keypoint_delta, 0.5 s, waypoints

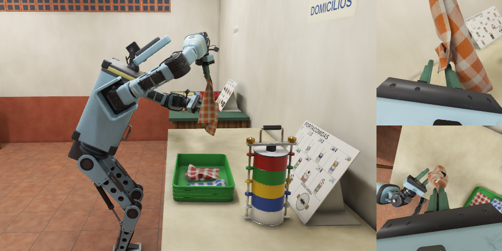R 107 157 1686, 20 97 16, 61 0 -79, 2. L 123 341 1759, 92 7 -39, -36 57 -74, 30. Base. Camera 580, 0 25 97, 100 0 0

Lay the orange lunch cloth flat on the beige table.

R500500500497500504502500497 L508501496505494508496507491 B500500500
